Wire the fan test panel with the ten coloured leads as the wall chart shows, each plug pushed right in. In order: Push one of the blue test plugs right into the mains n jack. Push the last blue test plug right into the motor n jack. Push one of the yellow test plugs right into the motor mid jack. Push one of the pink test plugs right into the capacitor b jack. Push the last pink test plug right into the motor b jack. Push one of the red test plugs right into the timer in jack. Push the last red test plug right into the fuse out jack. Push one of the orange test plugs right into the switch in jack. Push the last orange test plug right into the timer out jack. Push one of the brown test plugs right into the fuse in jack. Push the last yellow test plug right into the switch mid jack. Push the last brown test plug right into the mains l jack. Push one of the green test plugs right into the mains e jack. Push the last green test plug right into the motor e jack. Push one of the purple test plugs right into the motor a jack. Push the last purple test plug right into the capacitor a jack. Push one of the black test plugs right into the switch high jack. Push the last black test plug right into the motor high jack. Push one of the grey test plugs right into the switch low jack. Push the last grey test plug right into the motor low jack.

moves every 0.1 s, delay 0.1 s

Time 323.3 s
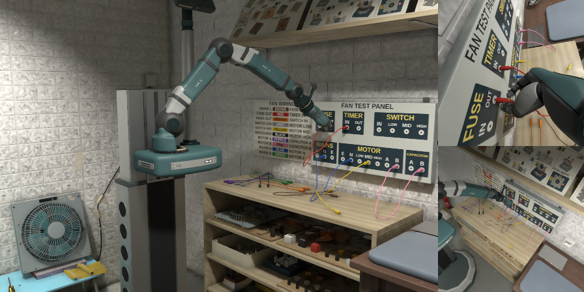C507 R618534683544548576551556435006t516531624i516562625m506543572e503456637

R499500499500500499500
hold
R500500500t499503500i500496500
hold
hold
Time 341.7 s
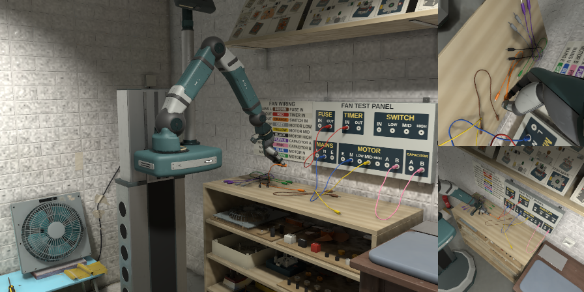C507 R569573682566569470485551585000t516536624i516557625m506545563e495454646

R489458476493492500500
R493464479495494499500
R495473484497496499500
R498485490t501512496i502489496m500501499
R501495495499500500500t501510497i502491497
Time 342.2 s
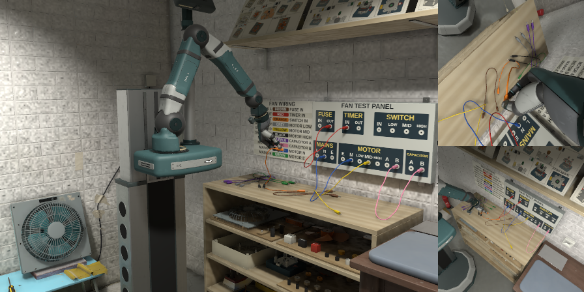C507 R564555672570566471476559577000t516536624i516557625m506545563e480444635

Rt501506499i501495499
R501500500m500500501
hold
Rm500499501 B502500500
B511500501
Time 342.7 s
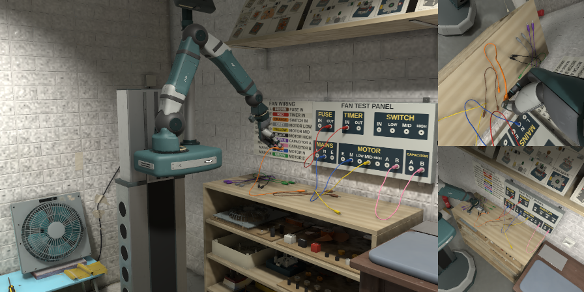C507 R564555672569566471476560577001t516536624i516559626m506545563e479444635

B526500503
B541500505
B550500505
B553500506
B550500506
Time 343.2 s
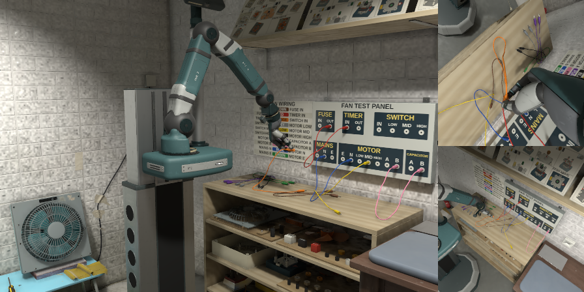C507 R576555658570566471475560576001t516536624i516559626m506545563e489444623

B540500505
B526500503
hold
hold
hold
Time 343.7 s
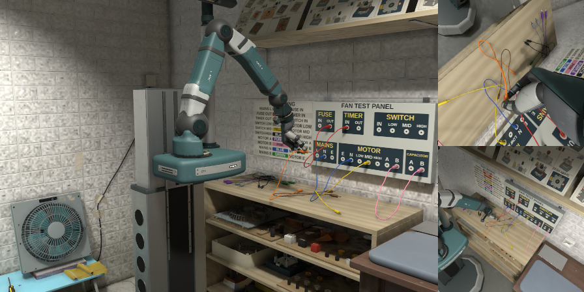C507 R585555649570566472474560576001t516536624i516559626m506545563e501444609

hold
R501500498
hold
hold
hold
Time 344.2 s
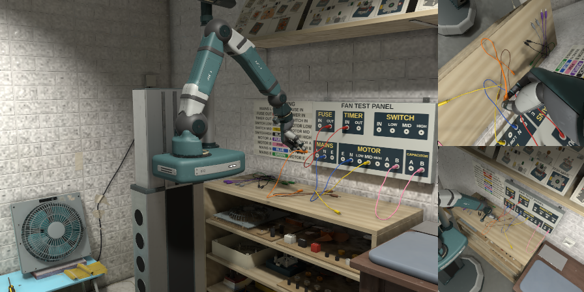C507 R585555649570566472474560576001t516536624i516559626m506545563e500444610

hold
hold
hold
hold
hold
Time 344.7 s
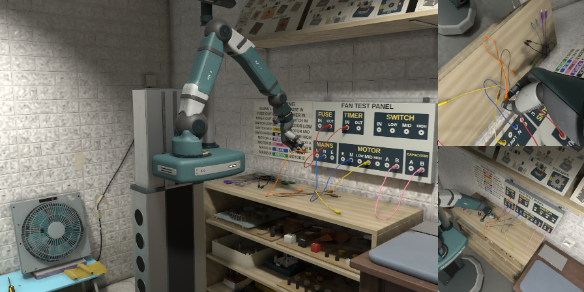C507 R585555649570566472474560576001t516536624i516559626m506545563e500444610

R503499499501499496500
R507497498502498492500
R510496497503497488500
R512495497504496485500
R513495497504496483500
